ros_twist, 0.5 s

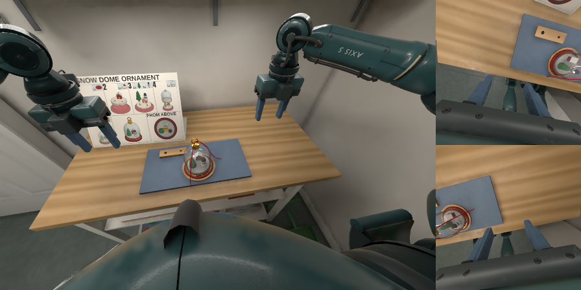R 459 -239 233, 1 0 -100, 0 -100 0, 60. L 411 239 232, 0 0 -100, 1 -100 0, 60. Base. Camera 108 -13 505, 67 -12 -73, -17 -99 0

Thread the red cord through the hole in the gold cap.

right_twist: {linear: {x: 0.000, y: 0.000, z: 0.000}, angular: {x: 0.00, y: 0.00, z: 0.00}}
right_gripper: {position: 0.060}
left_twist: {linear: {x: 0.004, y: 0.007, z: 0.004}, angular: {x: 0.00, y: 0.01, z: 0.00}}
left_gripper: {position: 0.060}
cmd_vel: {linear: {x: 0.000, y: 0.000}, angular: {z: 0.000}}
